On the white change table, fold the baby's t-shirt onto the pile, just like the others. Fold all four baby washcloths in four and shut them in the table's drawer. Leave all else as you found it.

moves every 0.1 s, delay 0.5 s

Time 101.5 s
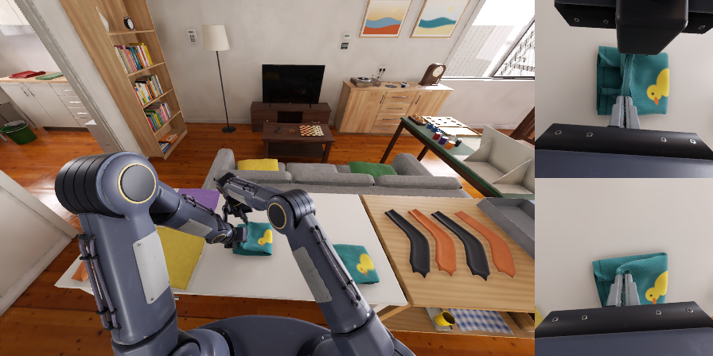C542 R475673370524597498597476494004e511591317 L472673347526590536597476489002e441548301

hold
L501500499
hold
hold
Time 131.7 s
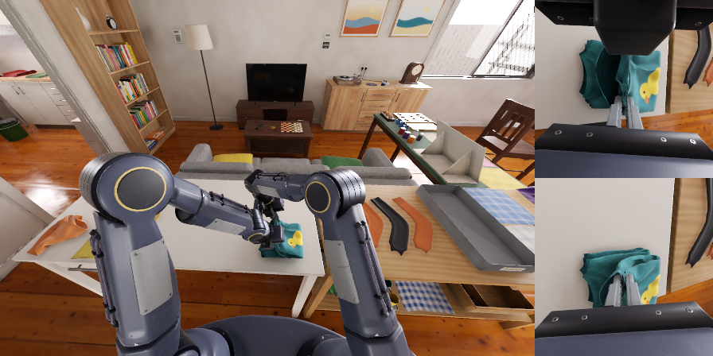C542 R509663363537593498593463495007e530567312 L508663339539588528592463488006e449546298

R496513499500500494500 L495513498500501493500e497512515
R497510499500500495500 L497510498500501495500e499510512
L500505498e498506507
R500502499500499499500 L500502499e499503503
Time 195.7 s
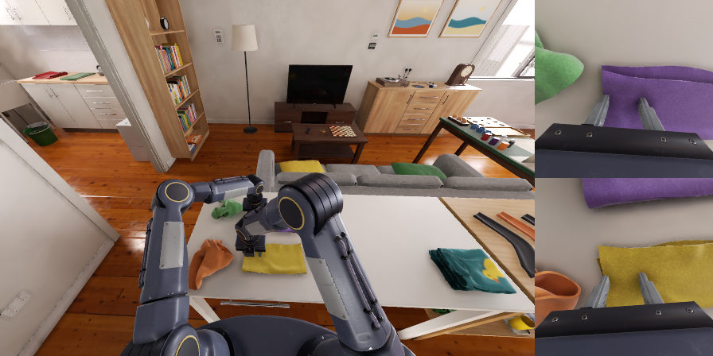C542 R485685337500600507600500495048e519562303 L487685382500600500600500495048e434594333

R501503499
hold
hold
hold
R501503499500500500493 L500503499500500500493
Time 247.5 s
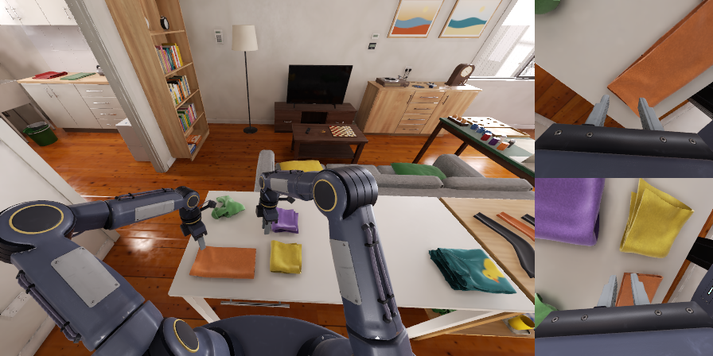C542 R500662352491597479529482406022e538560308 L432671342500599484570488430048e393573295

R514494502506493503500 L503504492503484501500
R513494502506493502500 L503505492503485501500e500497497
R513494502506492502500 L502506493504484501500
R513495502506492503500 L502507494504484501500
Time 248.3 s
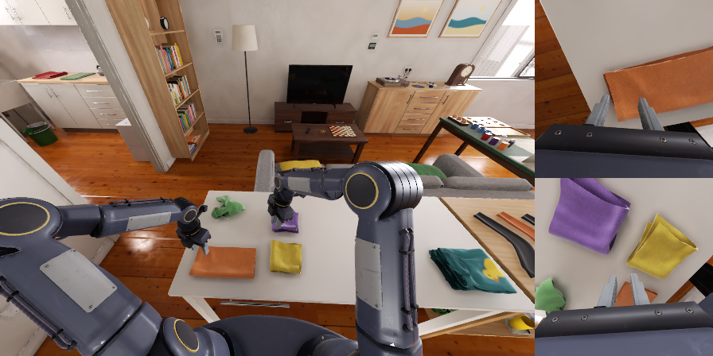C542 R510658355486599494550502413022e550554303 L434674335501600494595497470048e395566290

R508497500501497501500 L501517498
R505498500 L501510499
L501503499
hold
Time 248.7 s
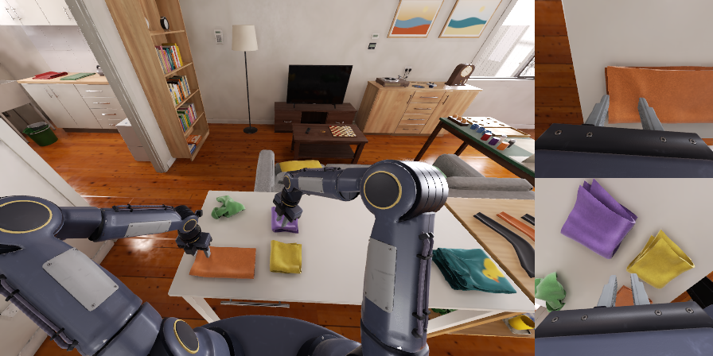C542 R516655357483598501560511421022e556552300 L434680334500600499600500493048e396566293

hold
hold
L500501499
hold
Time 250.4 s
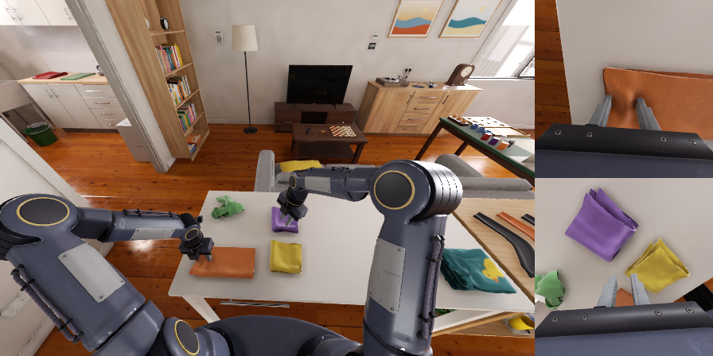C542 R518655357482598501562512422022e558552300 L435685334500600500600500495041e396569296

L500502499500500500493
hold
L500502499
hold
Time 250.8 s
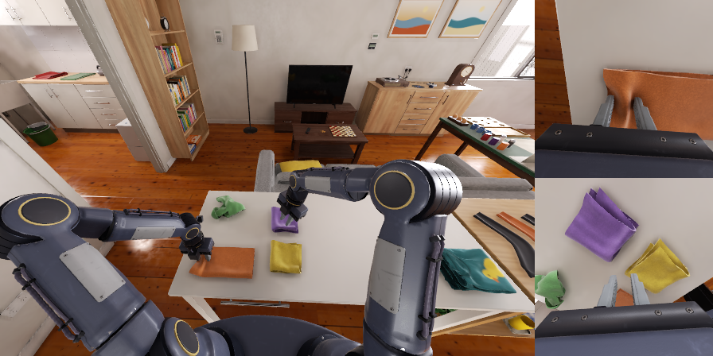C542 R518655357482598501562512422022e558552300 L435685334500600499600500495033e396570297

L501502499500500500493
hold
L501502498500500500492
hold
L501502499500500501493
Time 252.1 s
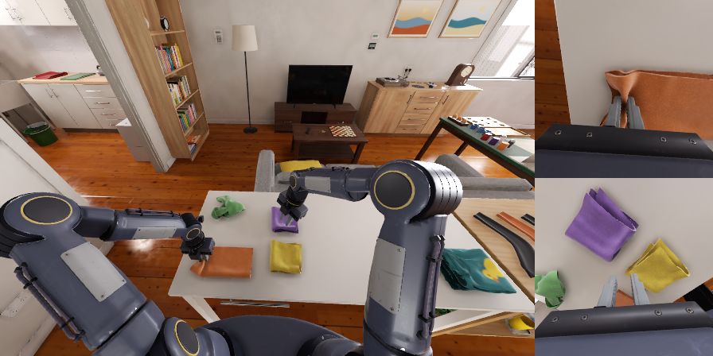C542 R518655357482598501562512422022e558552300 L435685334500600500600500495009e396569297

hold
L501495498
L502491498
L504486497
L506481497
L508479498500500501500
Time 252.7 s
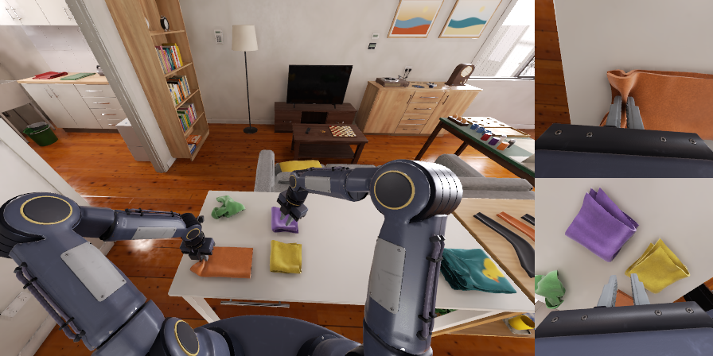C542 R518655357482598501562512422022e558552300 L435685334500600500600500494008e396569297

L510480499500499503500
L513482499500499504500
L515484499500500504500
L516487499501500504500
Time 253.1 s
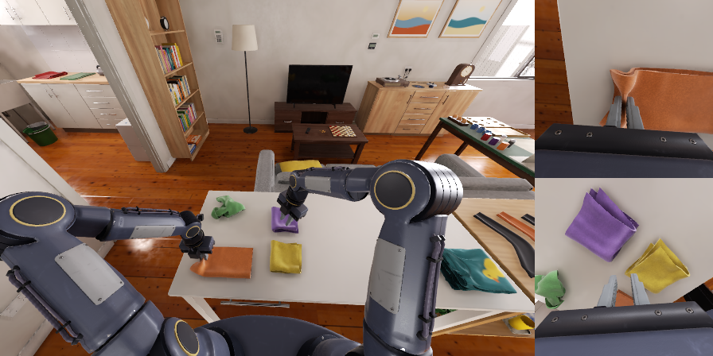C542 R518655357482598501562512422022e558552300 L437678333500600500600500494008e398565294

L517490498501500504500
L516494498500500503500
L513497498500500502500e504504510
hold
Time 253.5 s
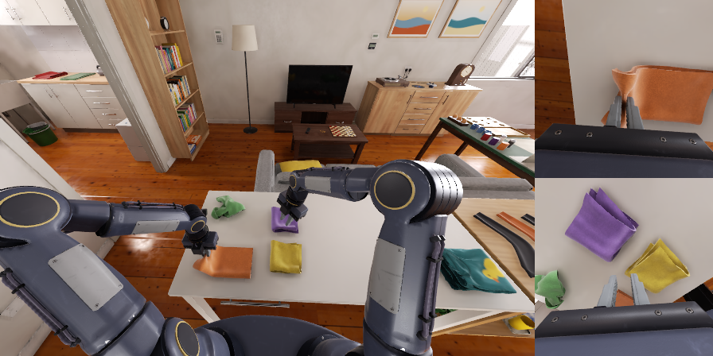C542 R518655357482598501562512422022e558552300 L442672333495600500600505495008e403560293

L502499499
hold
hold
L500499499500500501500
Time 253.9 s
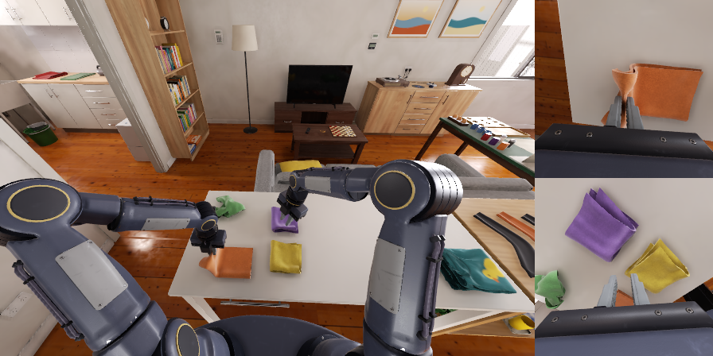C542 R518655357482598501562512422022e558552300 L449669332490600501599510495008e406560296

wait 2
L505500499500500501500
L509500499500500503500
L513500499500500504500
L516500500500501505500
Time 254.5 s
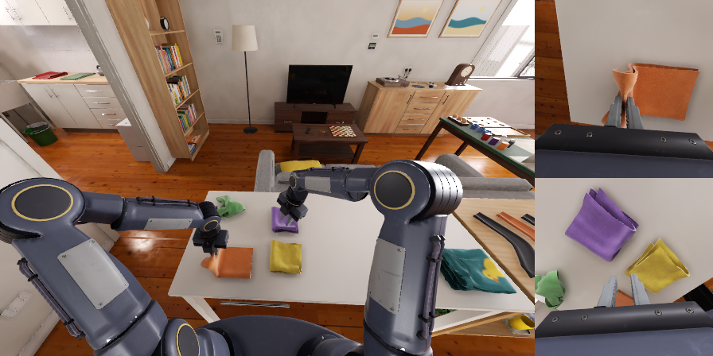C542 R518655357482598501562512422022e558552300 L449669332490599500599510495008e407560296

L516500500501501505500
L516501499501500505500
L515503498500500505500
L515505498500500506500
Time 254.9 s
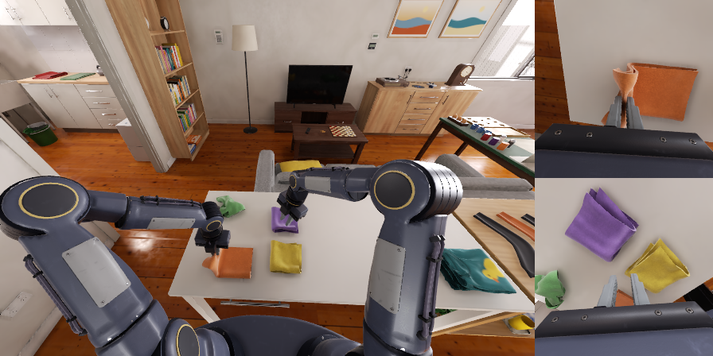C542 R518655357482598501562512422022e558552300 L452669332487599500599513495008e409560300

L515507498500500505500
L514509498500500505500
L513510499501500505500
L512510499501500505500
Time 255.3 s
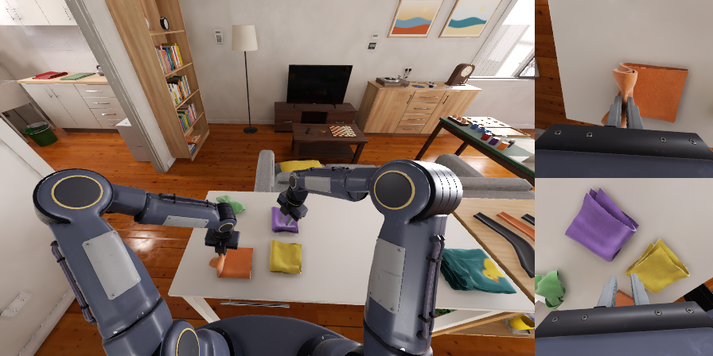C542 R518655357482598501562512422022e558552300 L459670332479598501598521495008e416562307

L511510499500500505500
L510511499500500505500e517515516
L508510499501500505500
L506507499501500503500
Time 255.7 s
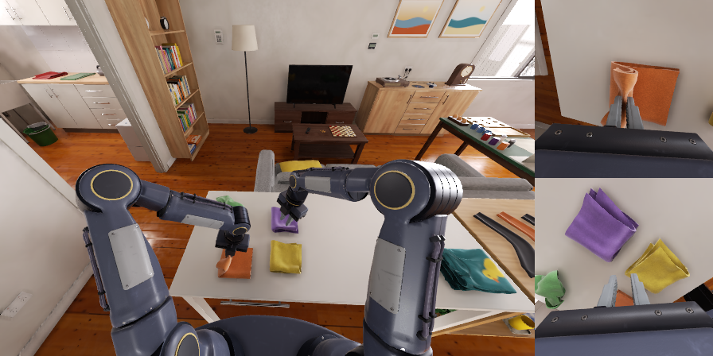C542 R518655357482598501562512422022e558552300 L465674332472596501596528495007e425566316

L503503499
L500501499500500501500
hold
L500500499
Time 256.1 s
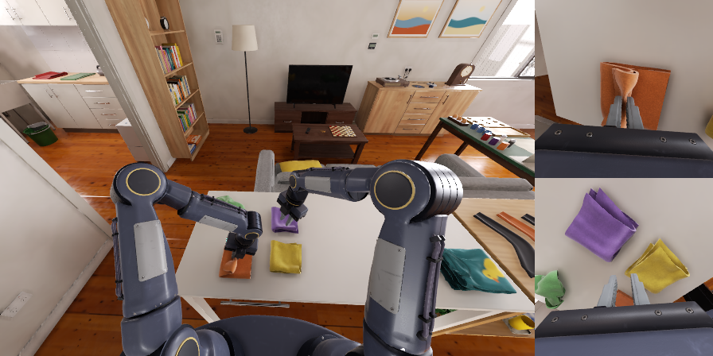C542 R518655357482598501562512422022e558551299 L469678331466594501594534495007e432571322

hold
hold
hold
L499500499
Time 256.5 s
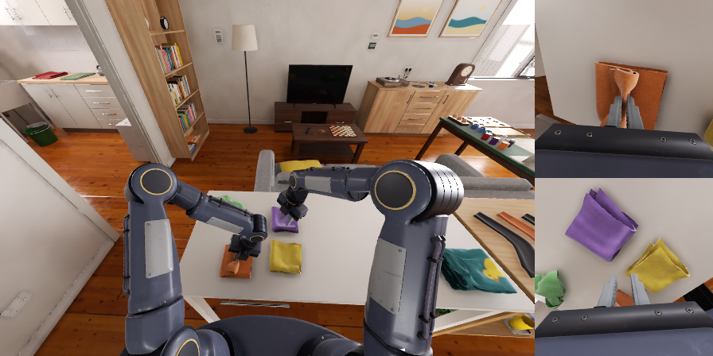C542 R518655357482598501562512422022e558551299 L470680332463593502593537495007e434572323

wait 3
L500497499500500500524
L501495499
L502494499
L503494499
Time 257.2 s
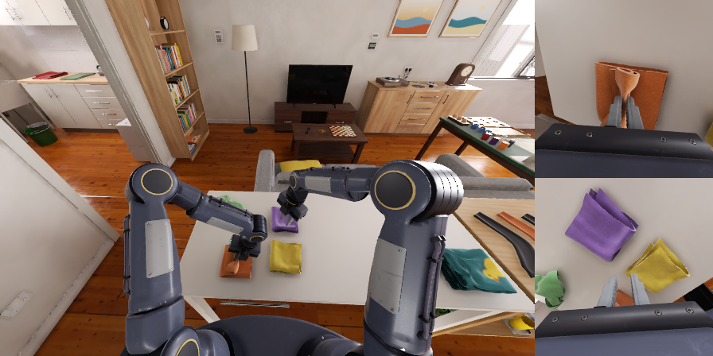C542 R518655357482598501562512422022e558551299 L470680332464593502593537495007e434572323

L503495499
L503495499
L503491499
L504485499
L503480499
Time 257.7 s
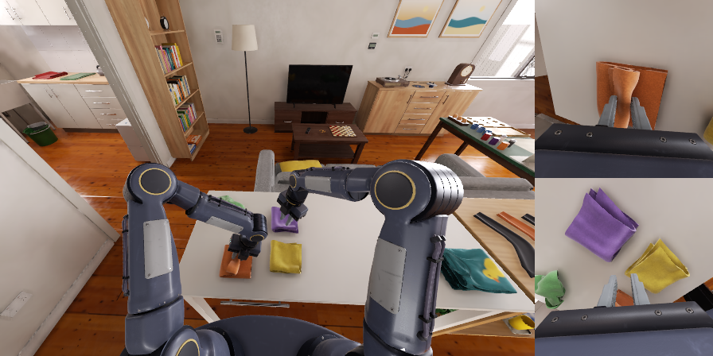C542 R518655357482598501562512422022e558551299 L470678332464593502593536495031e434571322

L502480499
L501487499
hold
hold
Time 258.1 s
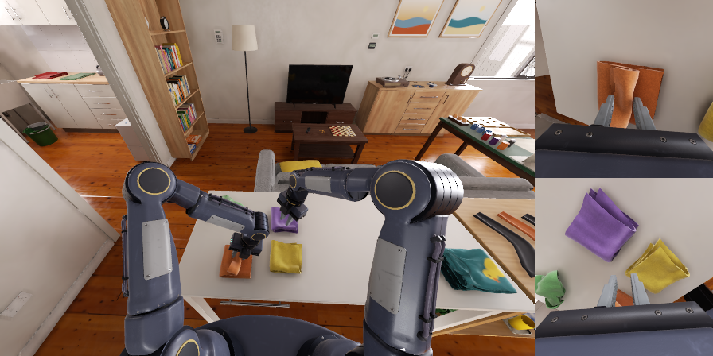C542 R518655357482598501562512422022e558551299 L472675331464593502593536495031e434569321

hold
hold
L495493504501501496500
L489485510503501492500e473490483
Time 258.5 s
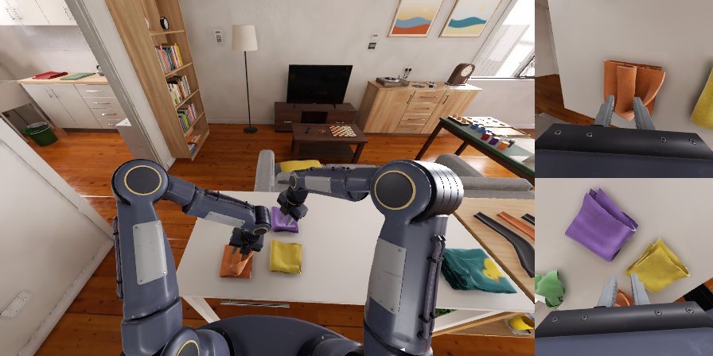C542 R518655357482598501562512422022e558551300 L472668332464593502593536495031e433565318

L482478515504500489500
L478476520504501487500
L476484523504504487500
L474491526505507489500
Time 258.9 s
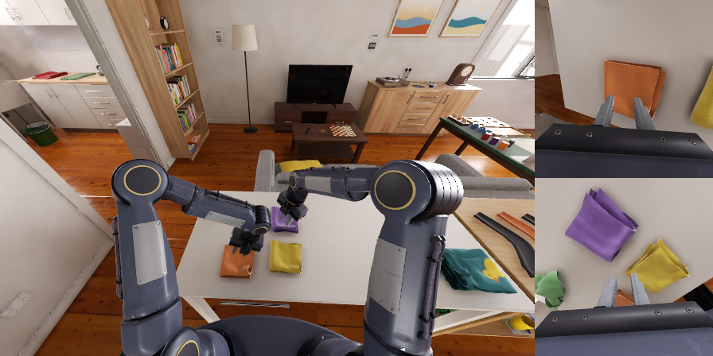C542 R518655357482598501562512422022e557551299 L472667332466594502594534495031e431564316

L474497527505510492500
L473499527505513493500
L472499528505514494500e476510488
L470499530505514495500
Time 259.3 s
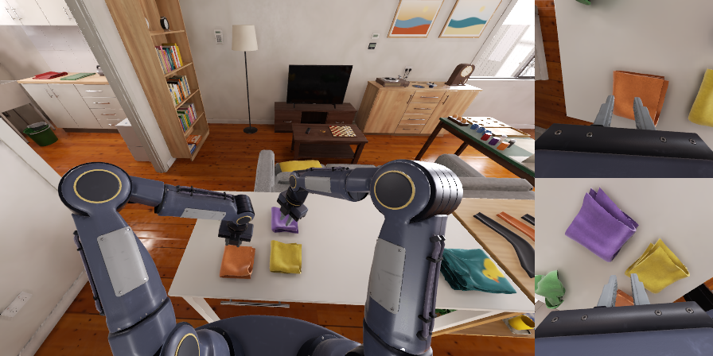C542 R518655357482598501562512422022e558552300 L463659341484598508598517494031e416559303

L471499530504514495500
L471499531504514494500
L469499533505514494500
L470500532505514495500
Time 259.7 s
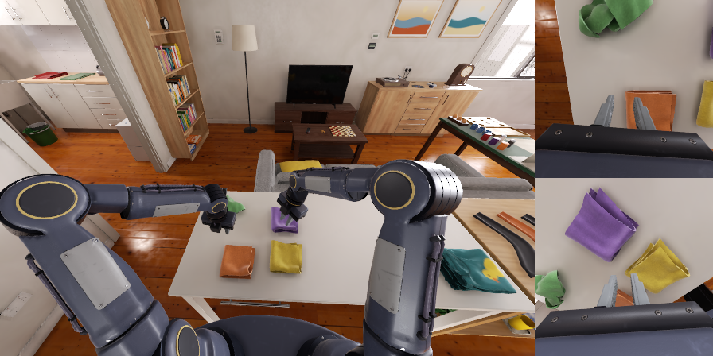C542 R518655357482598501562512422022e558552300 L452658352496599516597507479031e405560295

L474500528504512496500
L482499520503508497500e486522503
L491499510502505498500
L498499502
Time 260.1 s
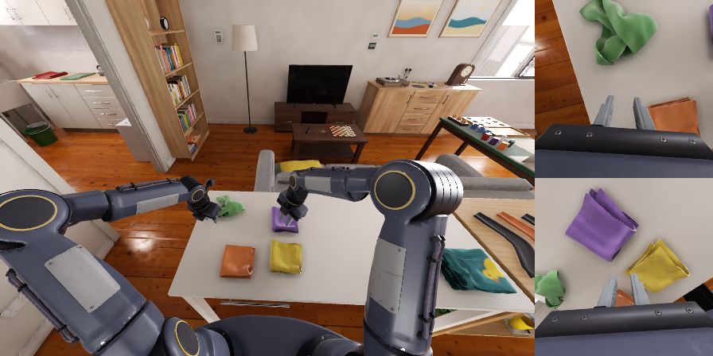C542 R518655357482598501562512422022e558551300 L439658366509597521591501459031e395568294

hold
hold
hold
hold
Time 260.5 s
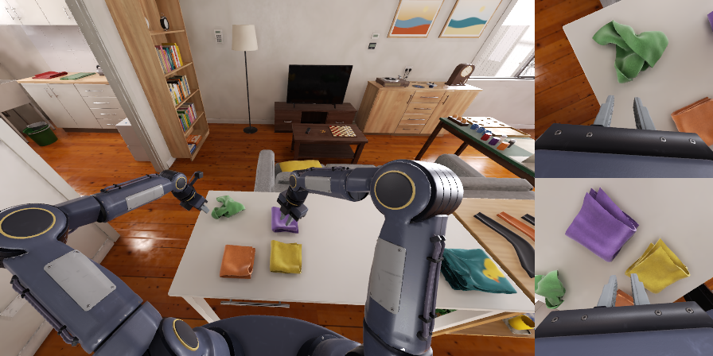C542 R518655357482598501562512422022e558551299 L429658377519595524584497446031e389577294

L502499499
L503498499
hold
hold
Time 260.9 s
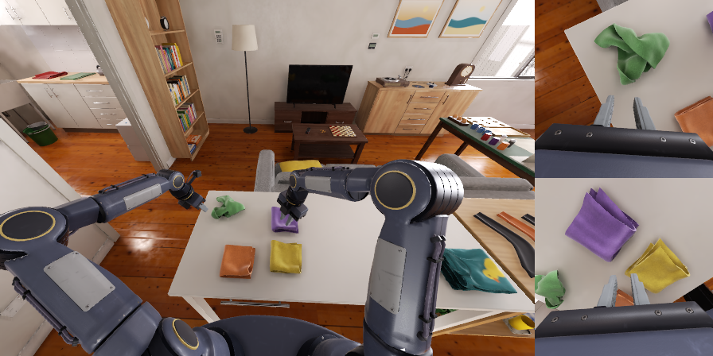C542 R518655357482598501562512422022e558551299 L429658378519595524583498445031e389577295

hold
L499501508502503502500
L498504518503506503500
L497506527505509504500
L495507535506511506500
L495507538507512507500
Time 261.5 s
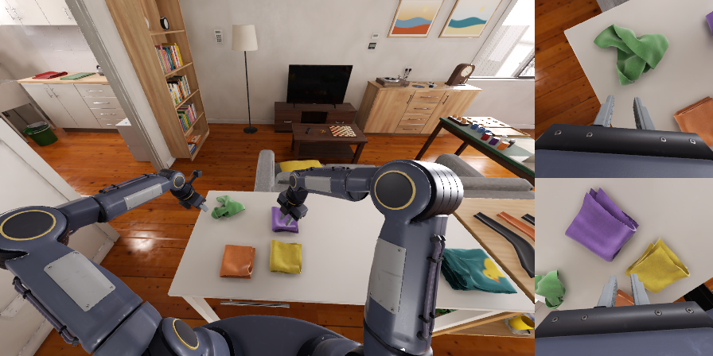C542 R518655357482598501562512422022e558551299 L429658378519595524583498445031e389577295

L496507538507512507500
L495506538507512507500e509524524
L496506536506512506500
L496505530506510505500
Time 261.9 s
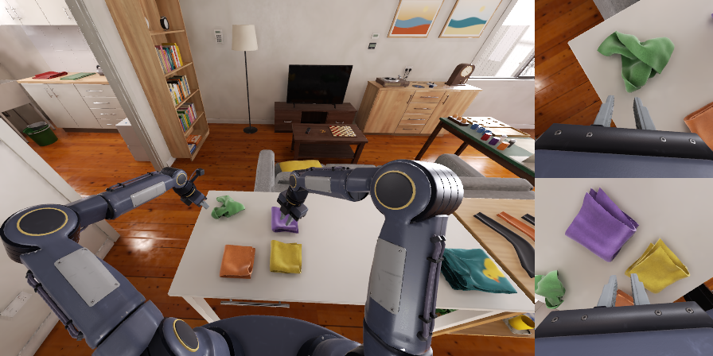C542 R518655357482598501562512422022e558551299 L428661389516595528575506435031e391583302

L497504523505507504500
L499501512
L500499503501501501500
L500498499
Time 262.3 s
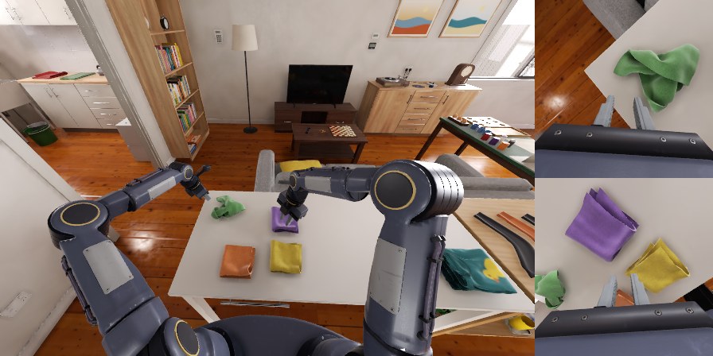C542 R518655357482598501562512422022e558551299 L426664404513593534563518424031e395593313

hold
L502499497
L504497492503502502500
L506494486505505503500
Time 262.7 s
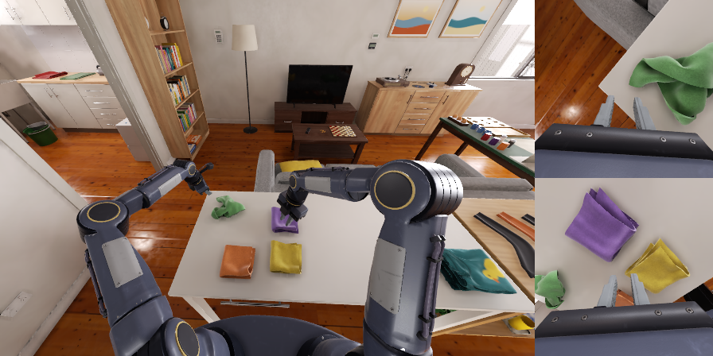C542 R518655357482598501562512422022e558551299 L425666413513592537555524420031e398597316

L510492480508509504500
L513493475510511505497
L514494473510511505500e488483477
L514495474510511505500
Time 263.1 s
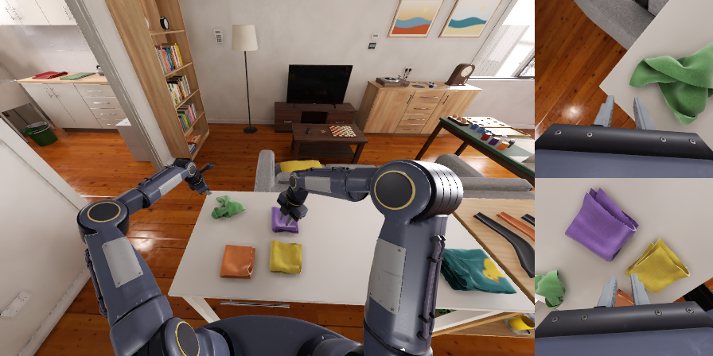C542 R518655357482598501562512422022e558551299 L425666411512592538553527420031e397595315

L515496475510511505500
L515497476510511505497
L515498477510511505500
L515498477510510505500e500487488
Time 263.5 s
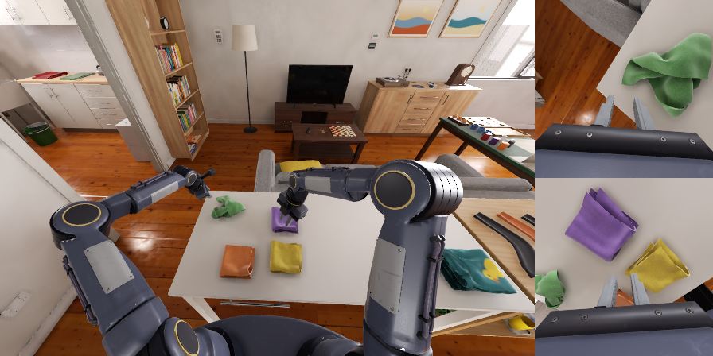C542 R518655357482598501562512422022e558552299 L429663403512587548541540418031e392586305

L514500476511509506500e494496488
L515503475512509506500e485511488
L515504476512509506500e478526489
L515506477513509506500
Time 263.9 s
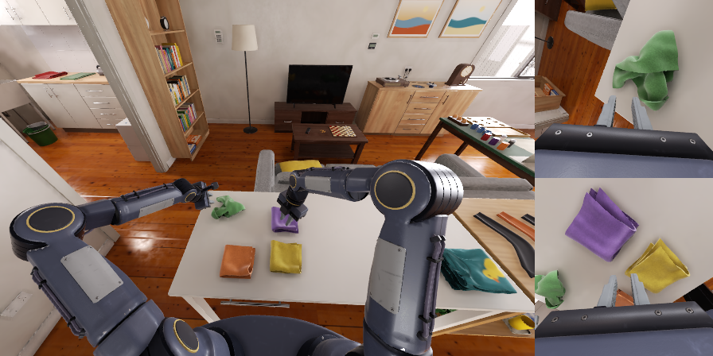C542 R518655357482598501562512422022e558551300 L435662393514580559523555420025e391577298

L516507480513509506500
L516509484513508506500
L517511491512507506500e484552500
L518513498510506505500e490560504
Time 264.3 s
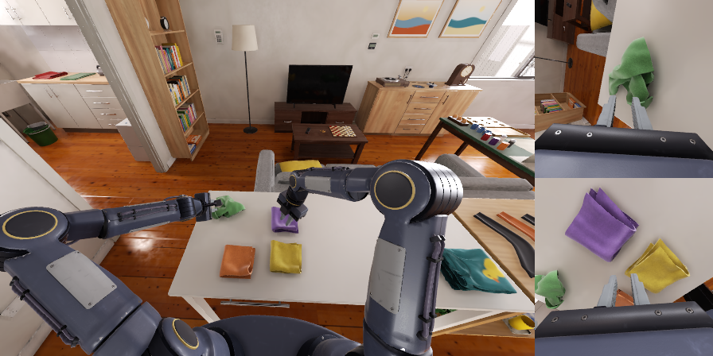C542 R518655357482598501562512422022e558552300 L441663382517570569507569428025e385581292

L516515508506504503500e498553509
L512514515e504536513
L508509512
hold
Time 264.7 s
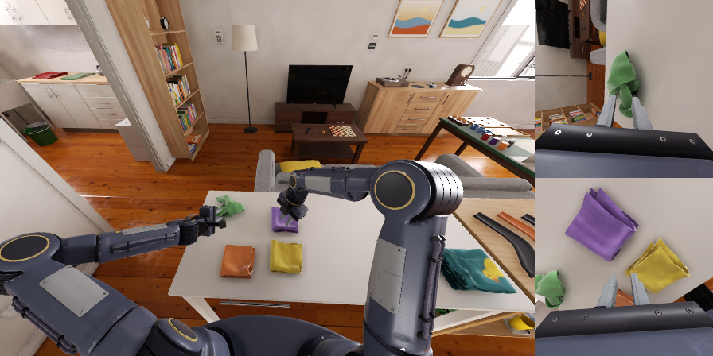C542 R518655357482598501562512422022e558552300 L449667374521556580490582444025e376601290

hold
hold
L501499499
hold
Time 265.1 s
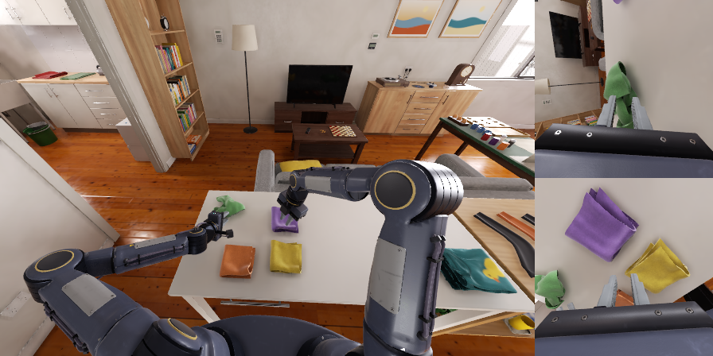C542 R518655357482598501562512422022e558552299 L454673379522553582486585449025e376618294

L501501499
L501504499e499513498
L501507500e498524495
L501509502e500527496
L501509503e501524497
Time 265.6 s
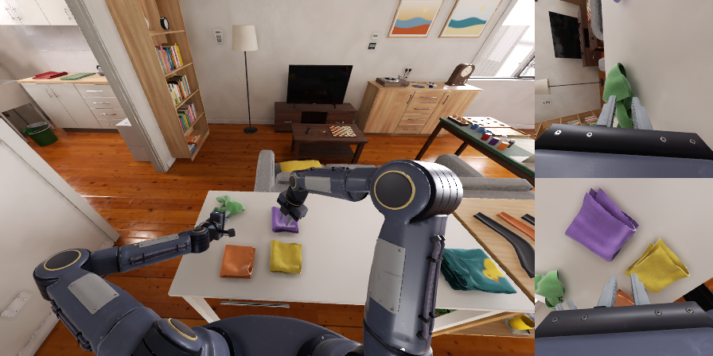C542 R518655357482598501562512422022e558552300 L454673379522553582486585449025e376618294

L502507504e503519500
L502504506
L503503508
L504501509
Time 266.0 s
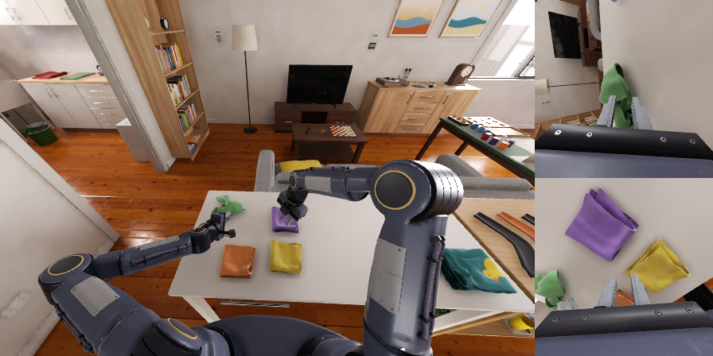C542 R518655357482598501562512422022e558551300 L454677380522553582486585449025e376626293

L504499510
L503498508
L502498506
L502499504
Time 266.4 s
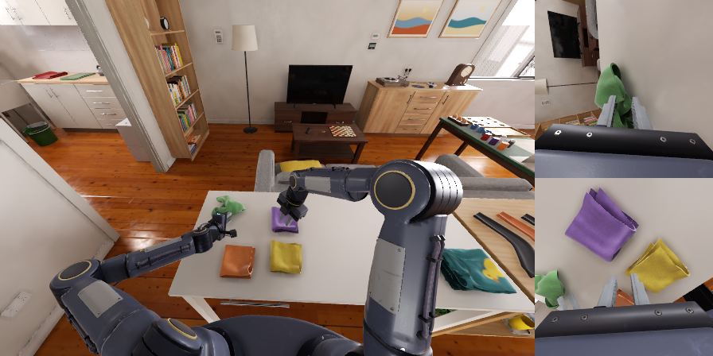C542 R518655357482598501562512422022e558552300 L455679383522553582486585449025e377631294

L501499501
hold
hold
hold
